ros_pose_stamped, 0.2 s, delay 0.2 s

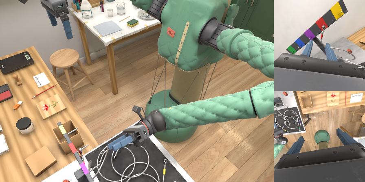R 776 -87 513, 0 0 -100, 0 -100 0, 110. L 862 316 269, 99 -10 11, 3 -63 -78, 42. Camera 1013 602 915, -45 -49 -75, -74 67 0
right_pose: {position: {x: 0.7759, y: -0.0868, z: 0.5131}, orientation: {x: 1.000, y: -0.001, z: -0.001, w: 0.001}}
right_gripper: {position: 0.1100}
left_pose: {position: {x: 0.8624, y: 0.3156, z: 0.2686}, orientation: {x: -0.586, y: 0.319, z: -0.685, w: 0.292}}
left_gripper: {position: 0.0416}

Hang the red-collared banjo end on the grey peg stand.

right_pose: {position: {x: 0.7769, y: -0.0864, z: 0.5123}, orientation: {x: 1.000, y: -0.001, z: -0.001, w: 0.000}}
left_pose: {position: {x: 0.8419, y: 0.3177, z: 0.2687}, orientation: {x: -0.586, y: 0.319, z: -0.685, w: 0.292}}
